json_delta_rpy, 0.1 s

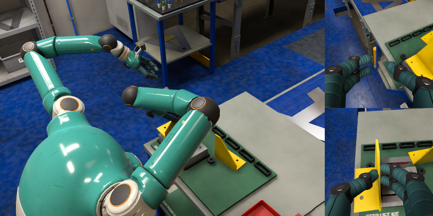R 433 113 178, 70 -5 -71, -4 -100 3, 0, tips 0 -8 144, 12 7 146, -12 6 146. L 466 316 252, 62 -34 -71, -48 -88 -1, 25, tips 0 22 145, 12 -21 147, -12 -21 146. Base. Camera -90 -722 1038, 37 67 -64, 84 -54 -8

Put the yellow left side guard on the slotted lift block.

{"right": {"position": {"x": -0.3, "y": -0.9, "z": 0.0}, "rotation": {"roll": -1.6, "pitch": -0.3, "yaw": -0.6}}, "left": {"grip": 0.21}}
